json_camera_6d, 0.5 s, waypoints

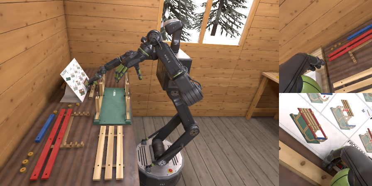R -461 -39 1661, -7 87 48, -99 0 -14, 44, tips 15 18 125, 23 76 125, 6 76 126, -10 40 66, -21 39 60. L -53 -73 834, -8 87 48, 96 -6 27, 96, tips 15 12 123, 21 -106 124, 4 -106 125, -13 -107 122, -28 -104 102. Base. Camera 831, 7 -87 -48
{"right": {"position": [-0.461, -0.039, 1.661], "rotation": [0.120, 0.488, -0.865, -0.990, -0.002, -0.138], "gripper": 0.044, "thumb": [0.015, 0.018, 0.125], "index": [0.023, 0.076, 0.125], "middle": [0.006, 0.076, 0.126], "ring": [-0.010, 0.040, 0.066], "little": [-0.021, 0.039, 0.060]}, "left": {"position": [-0.053, -0.073, 0.834], "rotation": [-0.266, -0.485, 0.833, 0.960, -0.060, 0.272], "gripper": 0.096, "thumb": [0.015, 0.012, 0.123], "index": [0.021, -0.106, 0.124], "middle": [0.004, -0.106, 0.125], "ring": [-0.013, -0.107, 0.122], "little": [-0.028, -0.104, 0.102]}, "base": [0.000, 0.000, 0.000]}

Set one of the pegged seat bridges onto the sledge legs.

{"right": {"position": [-0.462, -0.028, 1.667], "rotation": [0.119, 0.489, -0.864, -0.990, -0.004, -0.139], "gripper": 0.044, "thumb": [0.015, 0.017, 0.125], "index": [0.023, 0.076, 0.125], "middle": [0.006, 0.076, 0.125], "ring": [-0.010, 0.040, 0.065], "little": [-0.021, 0.039, 0.060]}, "left": {"position": [-0.053, -0.073, 0.834], "rotation": [-0.266, -0.485, 0.833, 0.960, -0.059, 0.272], "gripper": 0.096, "thumb": [0.015, 0.012, 0.123], "index": [0.021, -0.106, 0.124], "middle": [0.004, -0.106, 0.125], "ring": [-0.013, -0.107, 0.122], "little": [-0.028, -0.104, 0.102]}, "base": [0.000, 0.000, 0.000]}
